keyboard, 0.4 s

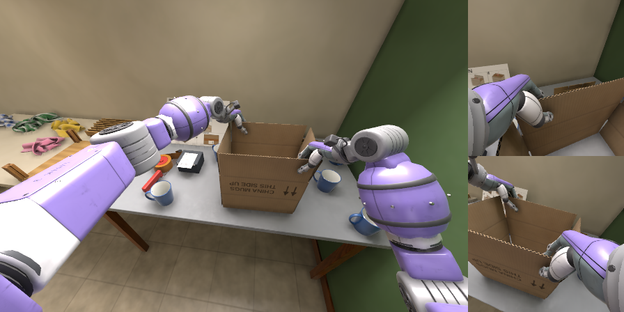R 220 371 363, -38 92 0, 13 6 99, 1, tips 15 37 124, 23 53 124, 3 54 125, -13 55 122. L 51 373 598, 53 85 -2, -13 5 -99, 1, tips 16 -36 123, 21 -52 126, 5 -52 124, -12 -52 119. Base. Head 7 41. Camera 1435, 0 66 75, 100 0 0

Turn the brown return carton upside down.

R> z21 thumb 0 -14 0 index -1 14 1 middle 0 14 0 ring 0 16 0 L> z23 thumb -1 14 1 index 0 -17 0 middle 0 -15 1 ring 0 -11 1
